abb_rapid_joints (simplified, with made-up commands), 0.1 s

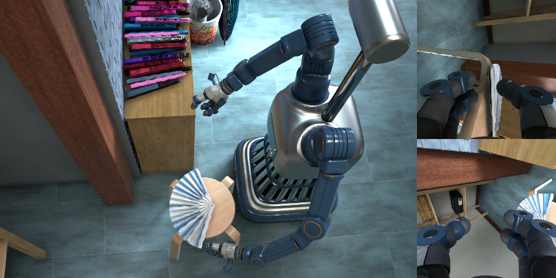R joints -73 39 -64 134 143 25 49, 484 -34 922, 73 26 -64, -64 -9 -76, 42, tips 0 -33 116, 15 32 117, -15 31 117. L joints 87 114 59 51 9 36 38, 463 414 446, 89 -29 -34, 33 -10 94, 25, tips 0 25 116, 15 -23 117, -15 -23 117. Torso joints 59. Camera 578 726 2392, -7 -39 -92, -100 8 4
T_ROB_R: MoveAbsJ [-73.1,38.7,-64.2,134.4,143.5,25.3,48.6], v10, fine, tool0;
T_ROB_R: g_MoveTo 41.7;
T_ROB_R: Set_thumb [0.0,-32.9,115.9];
T_ROB_R: Set_index [15.4,31.6,117.1];
T_ROB_R: Set_middle [-15.3,31.2,117.3];
T_ROB_L: MoveAbsJ [87.2,113.6,59.3,50.9,8.7,35.8,38.1], v10, fine, tool0;
T_ROB_L: g_MoveTo 25.5;
T_ROB_L: Set_thumb [0.0,25.1,115.6];
T_ROB_L: Set_index [15.1,-23.0,117.1];
T_ROB_L: Set_middle [-15.5,-23.0,117.0];
Set_torso [58.6];

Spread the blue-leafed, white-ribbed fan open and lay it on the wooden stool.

T_ROB_R: MoveAbsJ [-73.1,38.8,-64.3,134.4,143.5,25.3,48.5], v10, fine, tool0;
T_ROB_R: Set_thumb [0.0,-32.7,115.8];
T_ROB_R: Set_index [15.4,32.2,117.1];
T_ROB_R: Set_middle [-15.3,31.5,116.9];
T_ROB_L: MoveAbsJ [92.7,108.4,57.9,62.7,8.5,31.0,39.6], v500, fine, tool0;
T_ROB_L: g_MoveTo 26.5;
T_ROB_L: Set_thumb [0.0,25.2,115.5];
T_ROB_L: Set_index [15.1,-23.7,117.6];
T_ROB_L: Set_middle [-15.5,-23.3,117.0];
